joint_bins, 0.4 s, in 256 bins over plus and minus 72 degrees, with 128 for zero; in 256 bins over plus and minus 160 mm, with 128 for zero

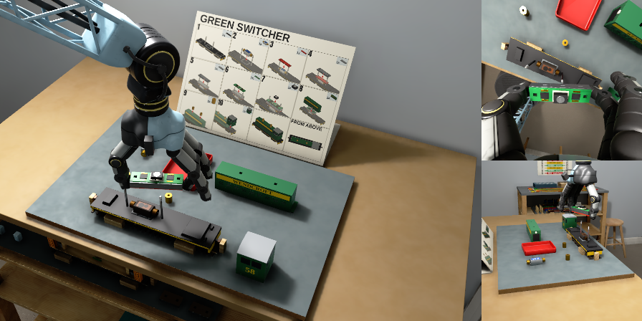R joints 40 30 -13 102 8 50 34, 482 -506 157, 0 0 -100, -2 -100 0, 96, tips 0 -64 176, 30 95 176, 0 56 178, -30 94 176. Torso joints 506. Camera -246 -617 857, 75 -5 -66, -2 -100 5

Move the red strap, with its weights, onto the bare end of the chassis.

145 133 143 123 119 127 66 137 128 128 128 128 128 128 128 128 128 128 128 128 128
